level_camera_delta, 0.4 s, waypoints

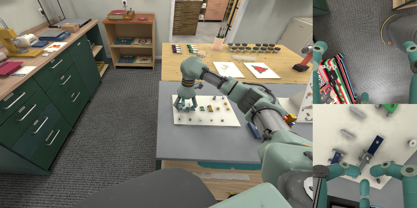R 149 530 492, 0 99 -12, -4 -12 -99, 21, tips 0 -18 133, 16 9 132, -16 9 132. L -518 169 76, 0 100 0, 95 0 31, 142, tips 0 82 147, 71 -41 147, -71 -41 147. Base. Head -18 45. Camera 566, 0 71 70, 100 0 0

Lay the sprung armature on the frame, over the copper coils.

R502500499t500501500i499499500m500500500 L500500500500500500500 B500500500 E501500
